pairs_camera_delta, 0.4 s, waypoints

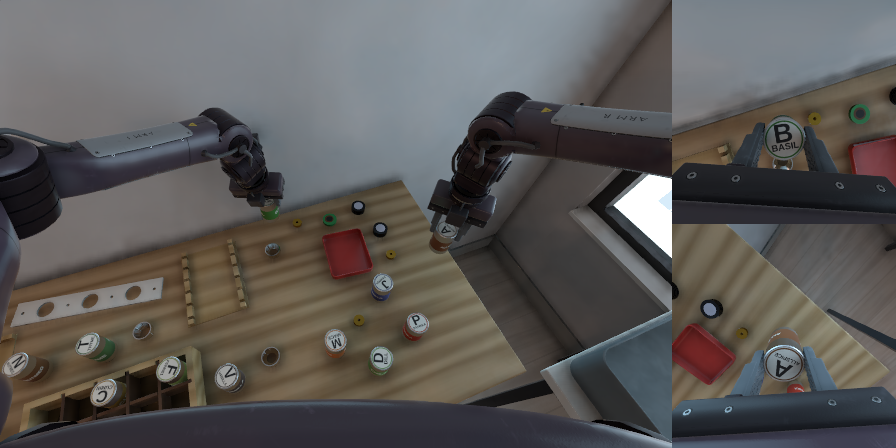R 241 14 693, -1 57 83, 90 36 -24, 44. L -173 -58 799, 1 29 96, 100 3 -2, 45. Base. Head 0 55. Camera 748, 0 -57 -82

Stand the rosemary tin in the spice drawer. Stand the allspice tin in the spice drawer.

R: position x=-109 y=+30 z=-39 rotation rx=-0.5 ry=+1.6 rz=+2.2 grip=-10 | L: position x=-25 y=-14 z=-56 rotation rx=+0.0 ry=+3.5 rz=+5.1 grip=-10 | base forward=+0 left=+0 turn_left=+0.0 | head pan=-0.1 tilt=-0.1
